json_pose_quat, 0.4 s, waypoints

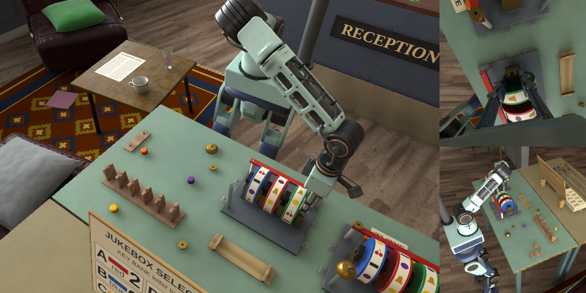R 436 337 118, 0 -1 -100, 100 -8 0, 33. Base. Camera 941 279 855, -59 -27 -76, -46 88 5
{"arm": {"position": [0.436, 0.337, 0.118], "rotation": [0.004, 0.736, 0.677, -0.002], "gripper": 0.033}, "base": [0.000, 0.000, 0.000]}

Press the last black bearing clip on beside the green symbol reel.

{"arm": {"position": [0.436, 0.337, 0.112], "gripper": 0.000}}
